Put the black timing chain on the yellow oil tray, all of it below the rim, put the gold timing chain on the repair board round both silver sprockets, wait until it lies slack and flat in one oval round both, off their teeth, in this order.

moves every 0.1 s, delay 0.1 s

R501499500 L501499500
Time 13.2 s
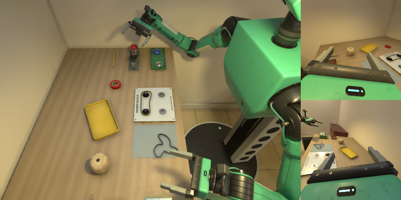C552 R477637463462507408415459533110e572688513 L511649301405508530531520593110e633706283

R501497500 L501497500
R501491499e499492500 L501491499e500492500
R501483499e500483499 L501483499e501483500
R502477499e499478500 L502477500e499478500
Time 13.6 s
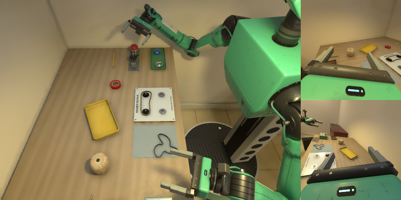C552 R476634463462507408415460533110e572687513 L511647301405508530531520593110e633705283

R502472500e497476502 L502473500e495478498
R501474500e497477501 L501475499e495479498
R501478499e499479500 L500478499e499479500
R501479499e500479500 L501479500e500479500
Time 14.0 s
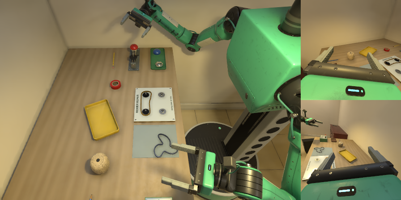C552 R477623463462507408415460533110e572677513 L511636301405508530531520593110e632695282

R501478500e500479500 L502479500e500479500
R501480500e499480499 L501480499e500480500
R501482500e500481499 L501482499e501480501
R501486499e502483498 L501486500e505481503
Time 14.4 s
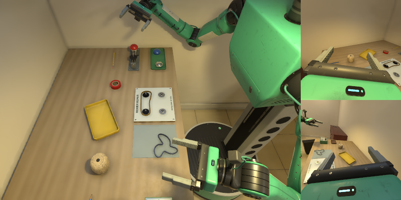C552 R477614463462507408415460533110e572668513 L511627301405508530531520593110e632686282

R502493499
hold
hold
hold
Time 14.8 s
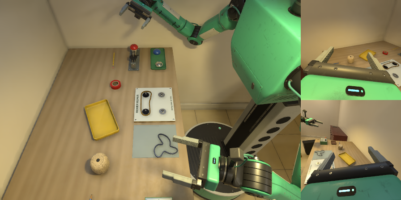C552 R477612463462507408415460533110e573664513 L511625301405508530531520593110e634681283

hold
R503503493501501499500
R504509484502502498494
R506515474503503496500
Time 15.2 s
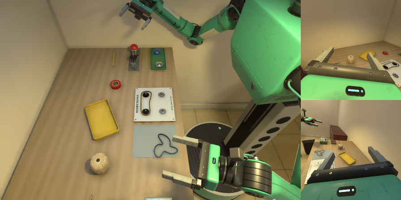C552 R477613461461508408414460533110e573664513 L511625301405508530531520593110e633681283

R509521465504504494494 L501499499
R510525460504505493500
R511527457504505492495e510507495
R511527457505505492500e506507494
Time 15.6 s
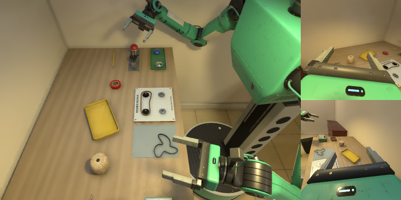C552 R480623445456517412413467537093e578666512 L511624301405508530531520593110e633681283

R510527458505505492495e503506493
R510527458505505492500
R511527457505505493495
R512527457505505493500
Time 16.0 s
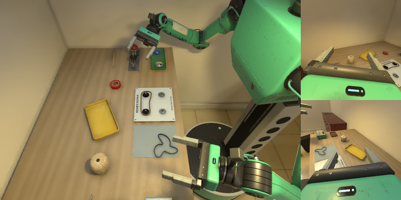C552 R485636426452530417413474541083e580669509 L511624301405508530531520593110e633681283

R511527458505505492494e494516475
R511527458505505492500
R511527458505505492495
R512527457505505492500
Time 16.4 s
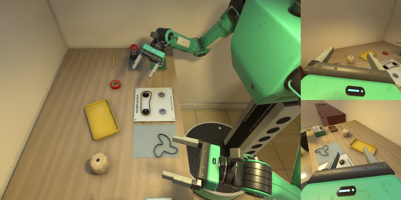C552 R489649407450541424413481547072e578676499 L511625301405508530531520593110e633681283

R511527458505505493495
R511527459505504493500
R512527458505504492495e500516455
R512527458505505492500
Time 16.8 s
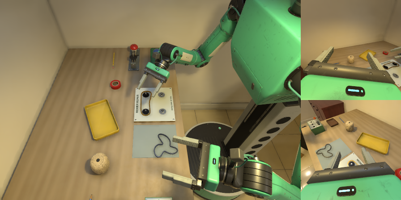C552 R494661388450552431415488552062e577683482 L511625300405508530531520593110e633681283

R512527458505505492495
R511527458505505492500
R511526459505505493495e492502471
R511523461504505493500e453484512
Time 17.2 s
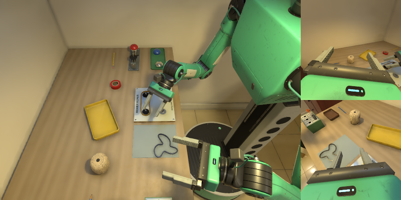C552 R499674369452563439418494557052e578689462 L511625300405508530531520593110e633681283

R510522465503504494500e418464535
R508524470504504493495e418457523
R509524469504504493500e437464497
R509520471503504494500e461478483
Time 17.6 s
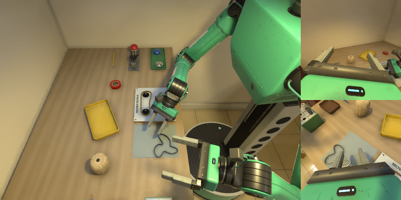C552 R503684353454572447422497563047e551677468 L511625301405508530531520593110e633681283

R508514478503503495500e479489481
R505507487e491495487
hold
R501499501
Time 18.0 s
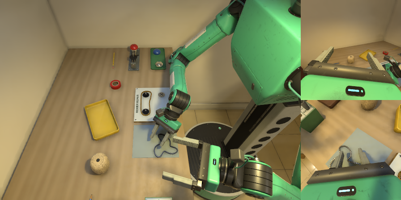C552 R505690344457576451425499566047e540671460 L511625300405508530531520593110e634681283

R501499501
hold
hold
hold
R501498502
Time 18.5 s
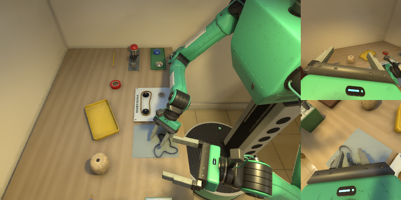C552 R505690344457576451425499566047e540671460 L511625300405508530531520593110e634681283

hold
hold
R501499501500500499500
hold
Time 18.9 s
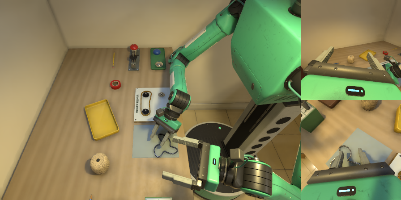C552 R506690344457576451425500566047e540671460 L511625300405508530531520593110e634681283

R500500500500500500486
R499505498e496498499
R498510496500500500486e493495499
R497512494e492494499
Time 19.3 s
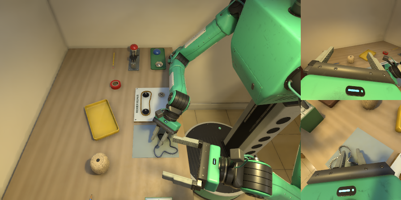C552 R505692343457576451425500566024e540670460 L511625300405508530531520593110e633681283

R497511494e492494498
R499506497e495496499
Re498498501
hold
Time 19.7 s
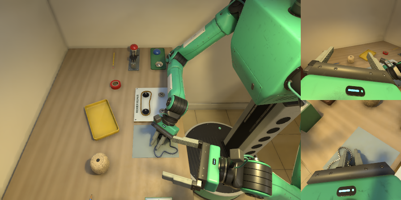C552 R504696341457576451425500566021e537668459 L511625300405508530531520593110e633681283

R501499501
R501500501
R501501501
R501503501e497498502
R501504501e495496502
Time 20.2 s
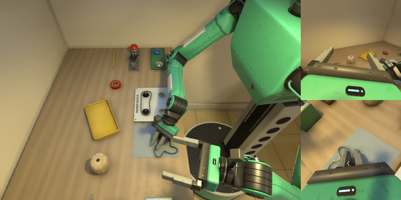C552 R504696341458576451425500566021e537668459 L511625300405508530531520593110e634681283

R500504501e496496502
R501504501e497496501
R501504501e496497501
R501504501e496497501
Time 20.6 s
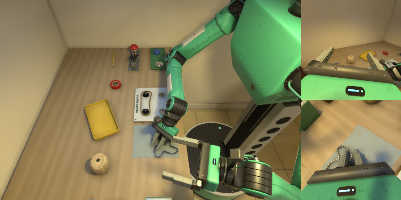C552 R504698341457576451425500566021e535666460 L511625300405508530531520593110e634681283

R501499501500500500500e501501499
hold
hold
hold
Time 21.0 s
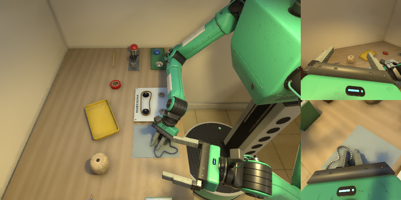C552 R504698341457576451425500566021e535666460 L511625300405508530531520593110e633681283

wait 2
R501499500500500500479
hold
R500499501
hold
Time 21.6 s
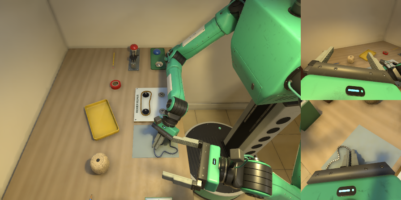C552 R504698341457576451425500566004e535666460 L511625300405508530531520593110e633681283

hold
hold
R501496501
R501493501
R500488500499501501500
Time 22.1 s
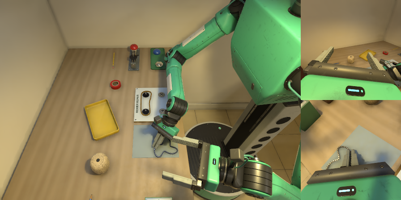C552 R504698341457576451425500566004e535666460 L511625300405508530531520593110e633681283

R499481499499502501500
R499474499500502500500
R499469499500502500500
R498462499500503501500
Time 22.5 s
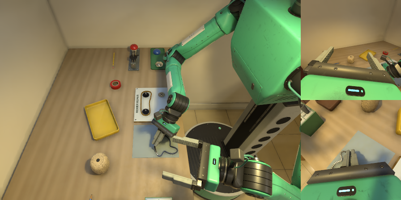C552 R503689340456576452426500568004e533665458 L511625300405508530531520593110e633681283

R497457498500504501500
R497452498499504500500
R495450499499504501500
R493450500500504501500
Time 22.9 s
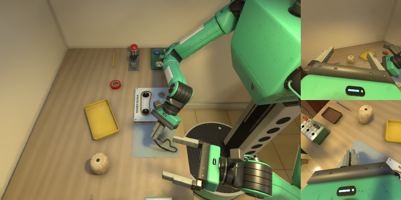C552 R502669339453575454430500572004e528660453 L511625300405508530531520593110e633681283

R489453502500505501500
R483458506499506501500e481474494
R478465509499506501500e476466504
R472471513499506501500e481471508
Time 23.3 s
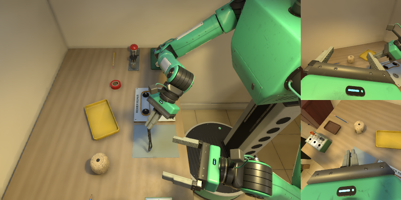C552 R495650340448574457436500577004e520651448 L511625300405508530531520593110e634681283

R468477516499506501500e489482509
R463483519499506501500
R459490521499506501500
R455494523499506501500
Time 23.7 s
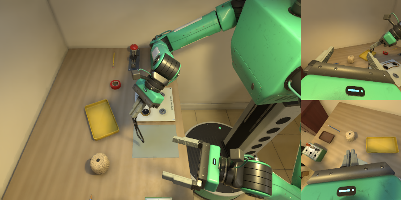C552 R480641347444573461443500582004e514641452 L511625300405508530531520593110e634681283

R455497524500507501500
R456500525500507501500
R457502524499506502500
R460504522499506502500
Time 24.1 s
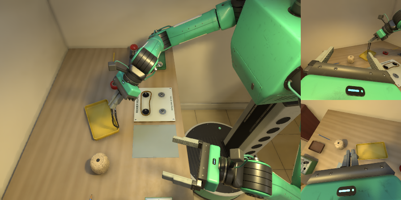C552 R459641357439572467452500588004e512637458 L511625300405508530531520593110e634681283

R465507519499505501500
R471508516500504501500
R477508513500503501500
R483507510499503501500
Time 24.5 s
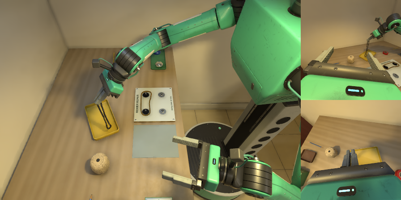C552 R444645364436571471458500591004e512637462 L511625300405508530531520593110e634681283

R489507508
R494506505500501501500
R498504503
R500501501
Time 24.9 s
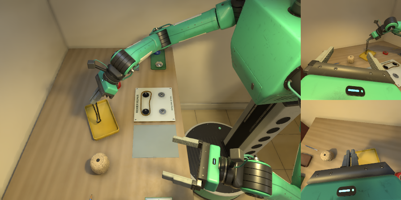C552 R439648367435571472460500592004e513637463 L511625300405508530531520593110e634681283

hold
R501499501
hold
hold
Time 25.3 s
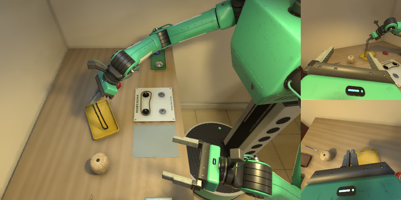C552 R439648367435570472460500592004e513638463 L511625300405508530531520593110e634681283

R502506501
R501516502
R499527505
R497534509
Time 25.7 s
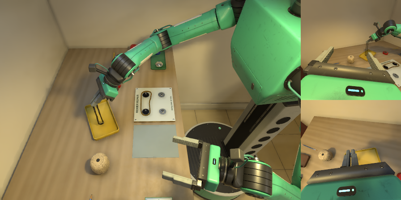C552 R439653367435571472460500592004e514639463 L511625300405508530531520593110e634681283

R495538516
R493538521
R491537523
R490537525
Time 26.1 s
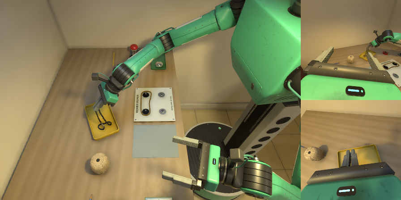C552 R436670374435571472460500592004e519645468 L511625300405508530531520593110e634681283

R490537524
R491536523
R494531517
R497525512
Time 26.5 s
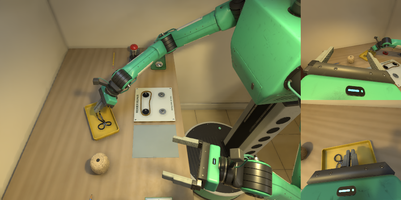C552 R431687384435571472460500592004e523650473 L511625300405508530531520593110e634681283

R498519507
R500514503500500500511
R501508501
hold
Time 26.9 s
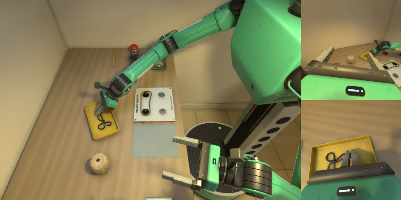C552 R430695386435571472460500592015e526653473 L511625300405508530531520593110e634681283

hold
R501498500
hold
hold
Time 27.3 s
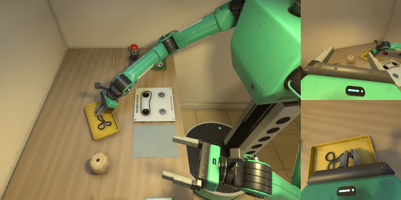C552 R430695386435571472460500592015e526653473 L511625300405508530531520593110e634681283

hold
R501491500501499499500
R501482500502497498500
R503471501504494497500
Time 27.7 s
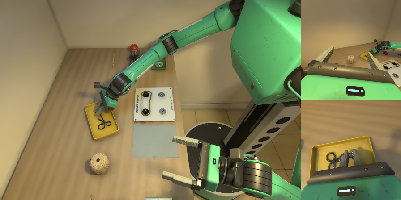C552 R430693386436571472459499591015e525652473 L511625300405508530531520593110e634681283

R508465502506491496500
R516468503507489495500
R524478506508487494500
R529488507508486493500
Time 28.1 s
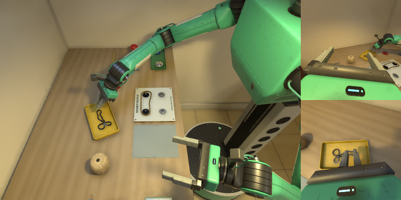C552 R435680387445578471446494584015e521644478 L511625300405508530531520593110e634681283

R534494508508486493500
R537498509508487493500
R538500510509487493500
R538501510509486493500
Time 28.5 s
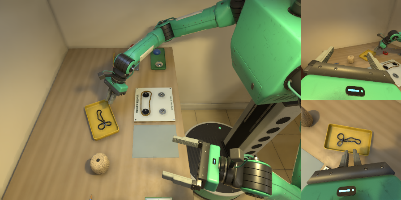C552 R450678391459586471430490570015e521639485 L511625300405508530531520593110e634681283

R539501510509486493500
R539501511508487493500e501490513
R539501510508487493500
R539500510509486493500
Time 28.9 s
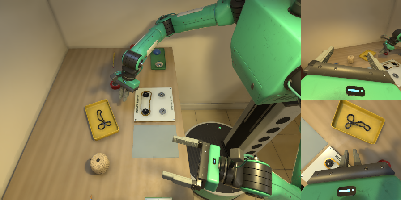C552 R466678396473593476416489553015e522636492 L511625300405508530531520593110e634681283

R539500510509486493500
R538500511508487493500
R539501511509487493500
R535503510509487493500
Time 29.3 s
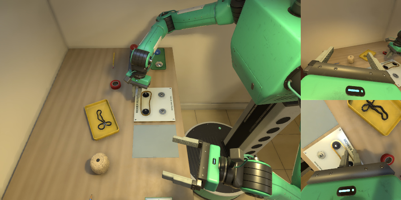C552 R483679400486598485406492533015e522633496 L511625300405508530531520593110e634681283

R531507509508487494500
R524514507507488494500
R517520505507490495500
R510520502505493496500
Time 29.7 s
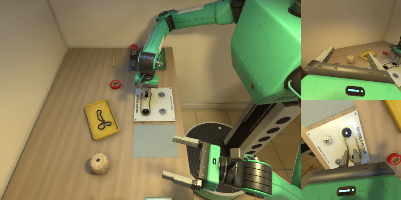C552 R495684404497600495401497514015e522632496 L511624301405508530531520593110e634681283

R505517501503495497500
R502509501
hold
R501499500
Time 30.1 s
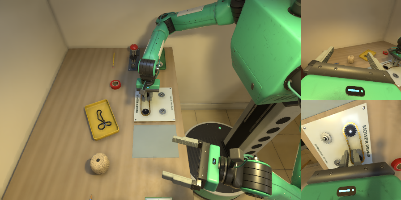C552 R497690405500600499400500507015e522634494 L511625300405508530531520593110e634681283

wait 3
R501500500
R501502500
R502504501
R502505501
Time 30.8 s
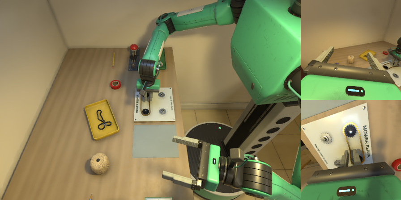C552 R497691404500600499400500507015e522635494 L511625300405508530531520593110e634681283

R502504500
R502504500
R502504501
R502505501
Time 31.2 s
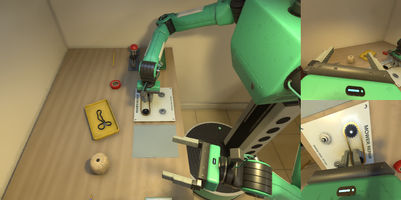C552 R497693404500600499400500507015e523635494 L511625300405508530531520593110e634681283

R502505500
R502504500
R501504501
R501504501
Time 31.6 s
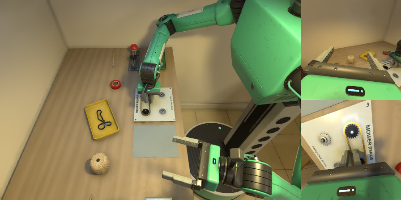C552 R498695404500600499400500507015e523636494 L511625300405508530531520593110e634681283

R501504500
R500505500
R500505500
R501504501
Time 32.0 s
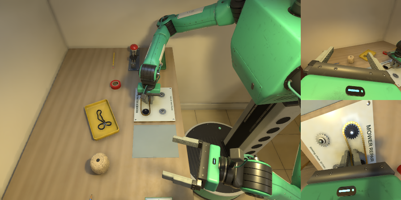C552 R497698405500600499400500508015e524637494 L511625300405508530531520593110e634681283

R501499500
hold
hold
hold
